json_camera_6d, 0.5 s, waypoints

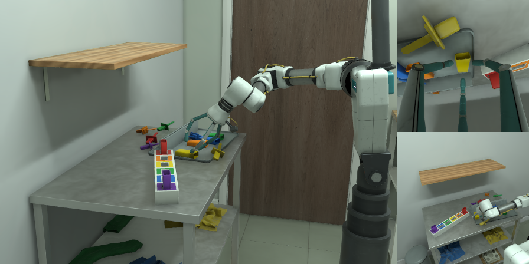R -20 54 1727, -57 71 42, -75 -23 -62, 55, tips 0 -34 200, 29 17 200, -30 17 200. Base. Camera 567, 1 -96 -27
{"arm": {"position": [-0.020, 0.054, 1.727], "rotation": [0.343, 0.668, -0.660, -0.748, -0.231, -0.622], "gripper": 0.055, "thumb": [0.000, -0.034, 0.200], "index": [0.029, 0.017, 0.200], "middle": [-0.030, 0.017, 0.200]}, "base": [0.000, 0.000, 0.000]}

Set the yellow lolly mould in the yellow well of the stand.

{"arm": {"position": [-0.025, 0.073, 1.733], "rotation": [0.342, 0.669, -0.660, -0.747, -0.232, -0.623], "gripper": 0.055, "thumb": [0.000, -0.034, 0.200], "index": [0.030, 0.018, 0.200], "middle": [-0.029, 0.017, 0.200]}, "base": [0.000, 0.000, 0.000]}
